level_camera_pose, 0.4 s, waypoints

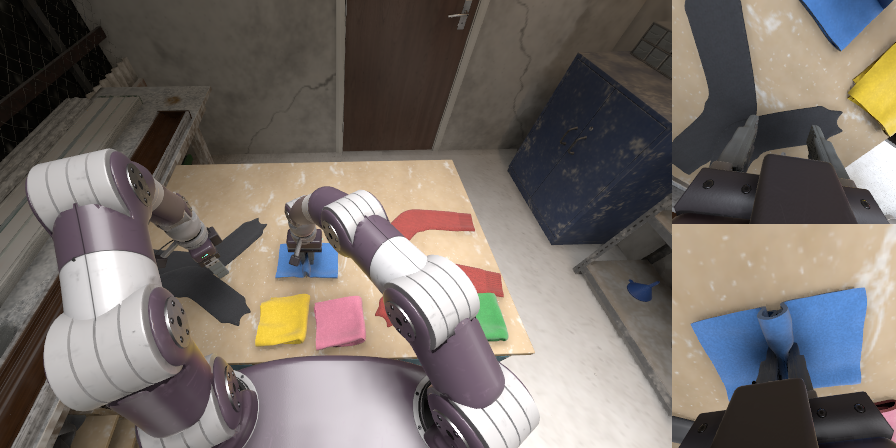R -86 761 459, 0 100 -1, 100 0 0, 14. L -316 667 391, 8 100 5, 59 -1 -81, 64. Base. Head 0 52. Camera 1599, 0 79 62, 100 0 0
R478690365500600499600500500014 L421667348508600505559499419064 B500500500 E500500

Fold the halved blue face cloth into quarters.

R479688365500600499600500500008 L421667348508600505558499419064
